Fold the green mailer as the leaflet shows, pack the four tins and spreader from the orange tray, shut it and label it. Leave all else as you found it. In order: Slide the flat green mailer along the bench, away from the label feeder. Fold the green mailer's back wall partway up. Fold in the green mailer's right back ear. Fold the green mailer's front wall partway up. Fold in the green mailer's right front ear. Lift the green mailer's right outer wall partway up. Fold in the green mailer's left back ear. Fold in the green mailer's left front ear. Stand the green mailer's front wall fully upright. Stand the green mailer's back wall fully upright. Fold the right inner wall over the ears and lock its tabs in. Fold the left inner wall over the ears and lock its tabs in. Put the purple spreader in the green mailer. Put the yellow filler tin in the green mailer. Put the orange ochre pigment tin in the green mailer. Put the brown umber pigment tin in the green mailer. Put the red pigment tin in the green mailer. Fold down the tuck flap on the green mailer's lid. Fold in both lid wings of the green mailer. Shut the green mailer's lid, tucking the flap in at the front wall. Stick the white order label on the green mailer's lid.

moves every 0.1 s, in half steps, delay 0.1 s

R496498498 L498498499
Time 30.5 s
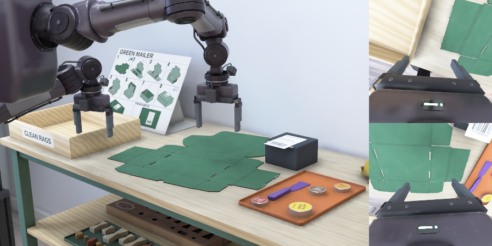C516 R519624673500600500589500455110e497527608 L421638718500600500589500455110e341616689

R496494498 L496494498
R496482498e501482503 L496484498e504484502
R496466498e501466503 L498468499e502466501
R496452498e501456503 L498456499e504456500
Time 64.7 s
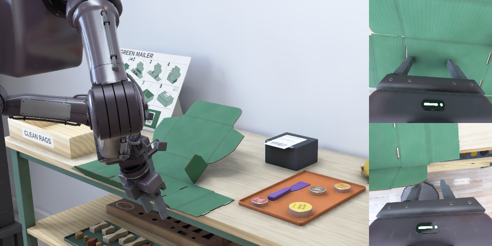C516 R477657603529591528570500428050e467565509 L462657672518597517570500429090e366590644

R541456539500498500500
R538448553499498501500
R523450561496500504500
R499460571494500506503
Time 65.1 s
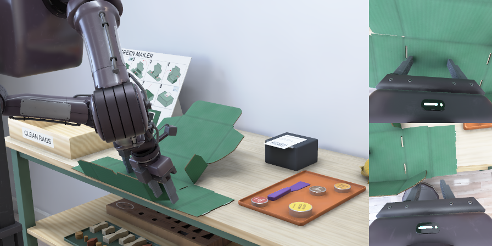C516 R484648611528592528570500429050e469566511 L462657672518597517570500429090e366590644

R479476573493500507509
R465502570490500510500
R460524562490500510507
R449542542491500508500
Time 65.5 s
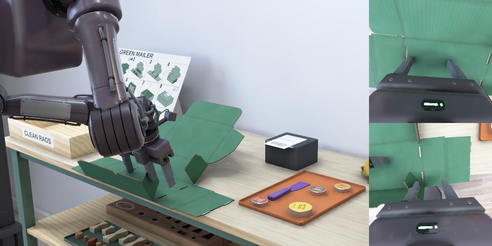C516 R479645626522595522570500429062e466578523 L462657672518597517570500429090e366590644

R445552518493500507500
R462548501
R480540497
R524506493502502490495
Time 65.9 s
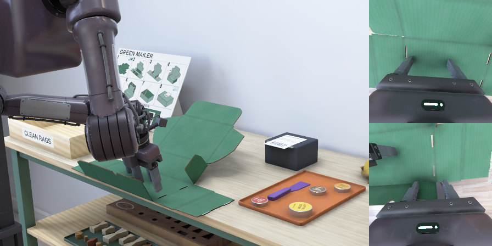C516 R470651629517597519571502430062e463582530 L462657672518597518570500429090e366590644

R558462474510502485490
R563460450516500482500
R553472440520500480484
R539496434523500478500
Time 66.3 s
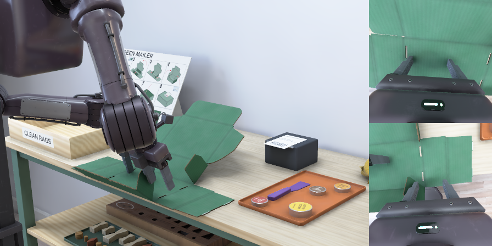C516 R481645622528592528570500429062e471576523 L462657672518597517570500429090e366590644

R529516430526500472473
R525532428530500468500
R522540434533500465488
R519550448532502466500
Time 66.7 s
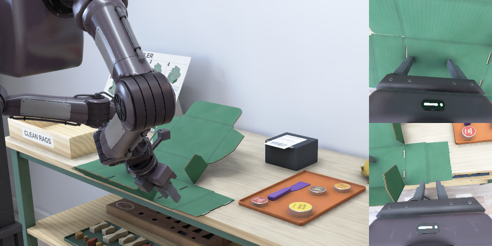C516 R487650606545576546571501429022e480562512 L462657672518597517570500429090e366590644

R523558469527502471500
R537550509517500480500e480538528
R546532539509500492500
R535484536503500500500
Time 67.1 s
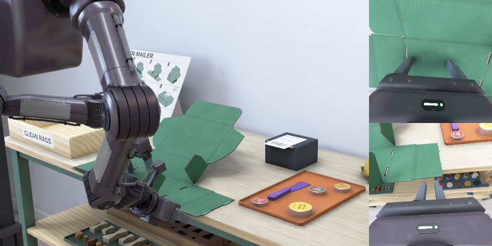C516 R494661603558557558570500429020e473567514 L462657672518597518570500429090e366590644

R514436520503500503500
R497416514506500509500
R488414520508500514500
R480418528510500519500
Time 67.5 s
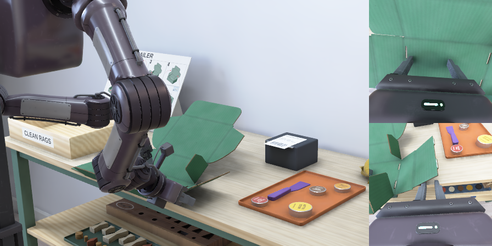C516 R496648607555558560570505429021e478563512 L462657672518597518571500429090e366590644

R468424536510500521500
R461430543505498523500
R454438548501496521500
R448450553498496518500e504510510
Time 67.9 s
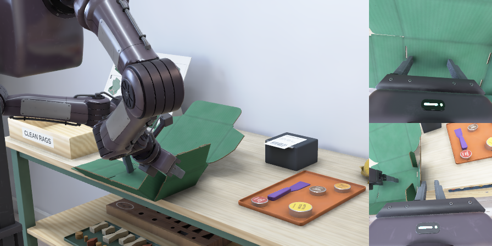C516 R489632615545563563569520431020e484556509 L462657672518597518571500429090e366590644

R444462557496496518500
R440478561496498513500
R438494563
R437510561499498501500
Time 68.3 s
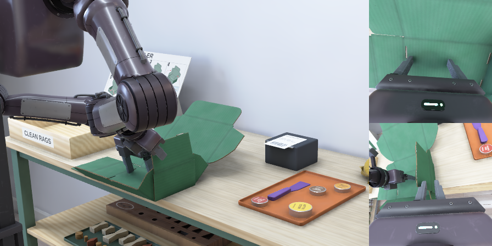C516 R477625627537569562568526431020e481563513 L462657672518597518571500429090e366590644

R439518552
R436512501497500497500
R434500455493500493510 L493520499
R455492466482500487500 L496498501503502500500
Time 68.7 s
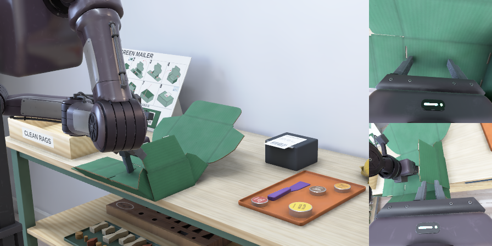C516 R463628632537570561568523431020e466575520 L462657672517597517571500429090e366590644

R486488505473498481520e413542546 L496472507507502499491
R516500540477498491500e420536553 L484452530513500493500
R540516556487500501526e463526548 L465454551519500490478
R552524559490500504500e501524552 L451474567
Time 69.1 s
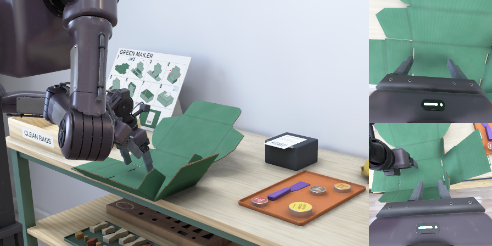C516 R463627635542576550570508429045e450581526 L459650676520595524571503429090e362590649

R552530556489500508506e515526558 L444490577504500499464
R546542550484498513500 L440498581
R540552547480498514505 L440498584501500501476
R533558546477498517500 L445500587500500503500
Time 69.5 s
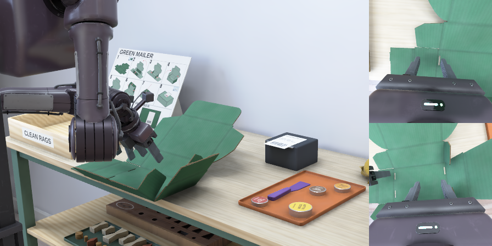C516 R474636647536583542570505429060e451587539 L447648694521594528571505429047e352588646

R526564541473498518500 L459502590496500504496
R518572527469500522500 L496506588491500508500
R510576513469500525500 L536508582489498511497
R503554503481500518500 L558508577487498515500
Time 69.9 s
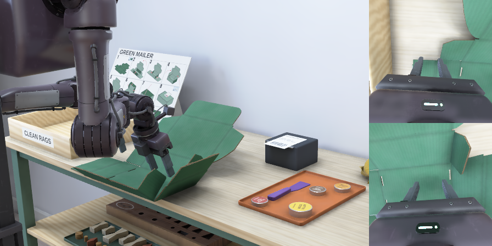C516 R479651655522595522570500429060e450590556 L442649714517596523570505429035e361590642

R500526497 L561506566487498515500
R497512494 L536500537
R497510494 L510496507499500501500
R497514494 L496498496
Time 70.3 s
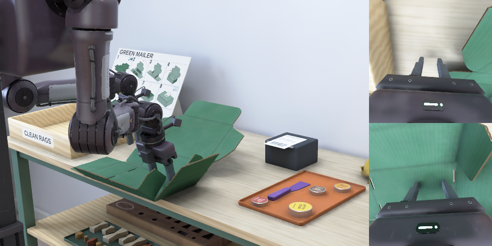C516 R479657656517597517570500429060e447590562 L453651726509598516571505429035e380589656

R496522496
R496524496
hold
hold
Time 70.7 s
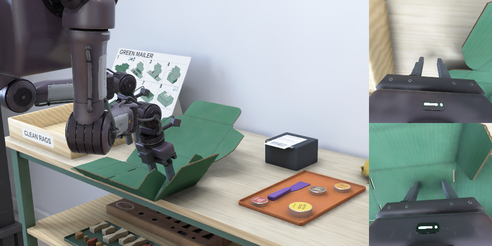C516 R479657656518597518570500429060e446590563 L452650725509598516570505429035e380588657

hold
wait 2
L503504469496498501512
L504506441491496503515
L488498433
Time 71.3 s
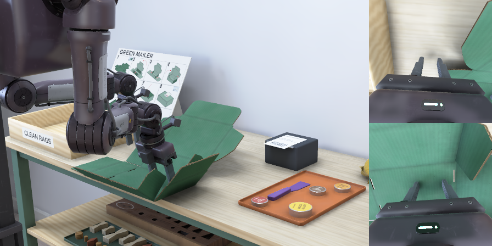C516 R479657656518597517570500429060e447590563 L453651723509599515571504430035e380589656

L475488429
L486484411496504501500
L506484402499506501508
L527490410507506496500
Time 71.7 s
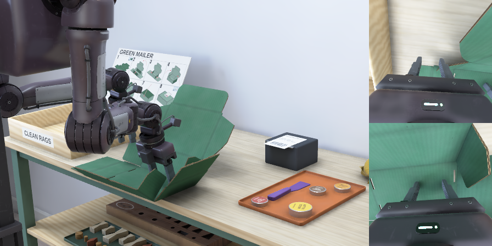C516 R479657656518597517570500429059e446590563 L448645712509599514573503432049e372590649

L535494430513502490507
R497524494 L537512441513502487500
L542528448511502486503
L547542465511502489500
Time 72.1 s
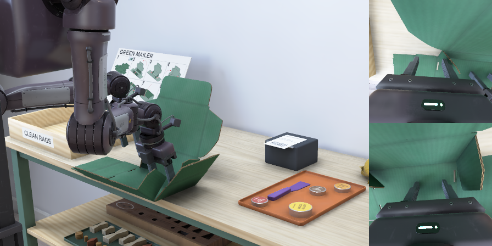C516 R479657656518597517570500429059e447591563 L455645695516596522572504430060e363590649

L547546485507502493500
L530530496
L506506500500500497494
L467472515500500494500
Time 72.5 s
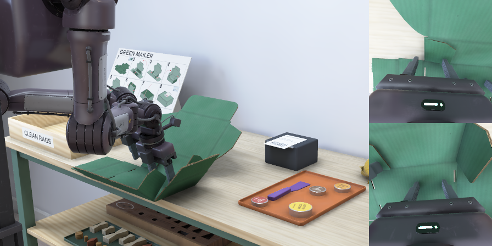C516 R479657656517597517570500429059e447590563 L463653691522594527572503430062e366590652

L432446533500500492490
L410458540502500490500
L399484540504500490494
L394504531506500492500
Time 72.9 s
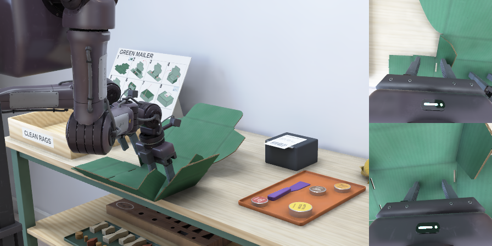C516 R479657656518597517570500429059e446590563 L451645696527592527572499430053e354589644

L394514517506500492500
L397518486503500494500
L400520458501500496500
L404522445500500494500
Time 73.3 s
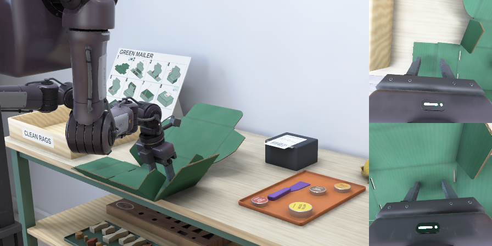C516 R479657656518597517570500429059e446590563 L427647699533590530571497430050e340582627

L409522441
L420524433501498501500
L442528426503500506500
L492530421498500510500
